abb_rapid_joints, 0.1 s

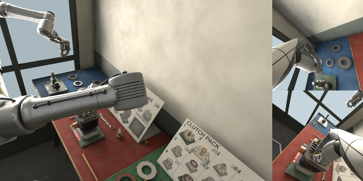R joints 102 52 -119 118 -59 14 143, 431 -25 1044, -1 0 -100, -1 100 0, 0, tips 17 39 135, 18 63 135, 7 48 68, -11 46 60. L joints 87 105 -84 122 -110 69 -107, 504 438 1169, 0 0 -100, -87 -50 0, 0, tips 19 -44 122, 20 -57 124, 7 -47 74, -11 -45 65. Torso joints 823. Base. Camera 155 -748 1757, 53 62 -58, 80 -59 11
T_ROB_R: MoveAbsJ [101.6,51.9,-119.2,117.8,-59.2,14.0,142.7], vmax, fine, tool0;
T_ROB_R: g_MoveTo 0.2;
T_ROB_R: Set_thumb [16.6,39.1,134.5];
T_ROB_R: Set_index [17.9,62.7,135.4];
T_ROB_R: Set_middle [7.0,48.2,68.0];
T_ROB_R: Set_ring [-10.8,46.3,60.4];
T_ROB_L: MoveAbsJ [86.7,104.6,-83.6,121.8,-109.9,68.7,-106.9], vmax, fine, tool0;
T_ROB_L: g_MoveTo 0.0;
T_ROB_L: Set_thumb [18.7,-44.3,122.0];
T_ROB_L: Set_index [19.6,-57.4,123.6];
T_ROB_L: Set_middle [6.7,-47.2,73.7];
T_ROB_L: Set_ring [-10.6,-44.5,65.2];
Set_torso [823.0];
Set_base [0.0,0.0,0.0];

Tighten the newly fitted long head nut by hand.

T_ROB_R: MoveAbsJ [100.3,52.2,-117.7,117.4,-58.7,15.8,140.5], vmax, fine, tool0;
T_ROB_R: g_MoveTo 0.5;
T_ROB_R: Set_thumb [17.6,45.1,132.5];
T_ROB_R: Set_index [17.9,57.7,133.4];
T_ROB_R: Set_middle [7.0,48.3,67.9];
T_ROB_R: Set_ring [-10.7,45.5,60.2];
T_ROB_L: Set_thumb [18.7,-45.6,121.0];
T_ROB_L: Set_index [19.9,-54.7,122.8];
T_ROB_L: Set_middle [6.6,-47.3,73.7];
T_ROB_L: Set_ring [-10.5,-44.7,65.9];
Set_base [0.0,0.1,0.0];
